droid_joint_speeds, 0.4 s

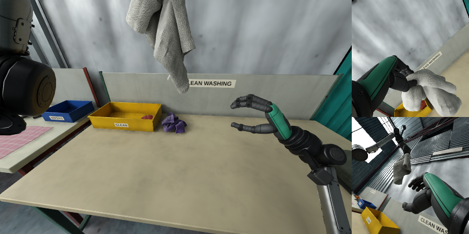R joints 17 15 13 117 113 -59 -57, 472 -142 1154, 44 87 -21, 10 19 98, 50, tips 15 15 124, 21 79 126, 4 79 125, -12 80 122, -27 82 109. L joints 115 18 -33 80 50 -101 25, 518 85 1467, 47 -14 -87, -83 26 -49, 5, tips 18 -31 125, 24 -52 126, 3 -51 127, -13 -47 122, -28 -88 110. Torso joints 258. Base. Head 6 24. Camera 142 9 1335, 86 9 -51, 10 -100 -1

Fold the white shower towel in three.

[0.00, -0.13, 0.02, -0.12, -0.10, -0.12, -0.03, 0.48, 0.000, 0.000, 0.000, 0.000, 0.000, 0.000, 0.000, 0.000, 0.000, 0.000, 0.000, 0.000, 0.000, 0.000, 0.000, -0.19, -0.08, 0.11, -0.03, -0.15, 0.01, -0.09, 1.00, 0.000, 0.000, 0.000, 0.000, 0.000, 0.000, 0.000, 0.000, 0.000, 0.000, 0.000, 0.000, 0.000, 0.000, 0.000, 0.089, 0.000, 0.000, 0.000, 0.00, 0.00]
